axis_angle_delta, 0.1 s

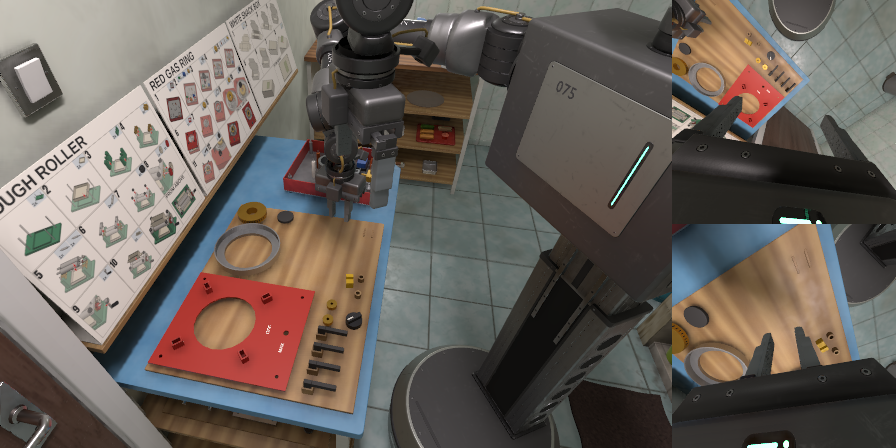R 371 -349 131, 0 -1 -100, -72 70 -1, 30. L 455 -47 487, 0 0 -100, 0 100 0, 110. Base. Camera 621 331 779, -24 -69 -69, -94 33 0

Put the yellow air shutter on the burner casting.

right position: 0.8 5.2 -0.1; rotation: 0.04 0.04 1.00 11.4
left position: 0.0 0.0 0.0
base: 0.0 0.0 0.0
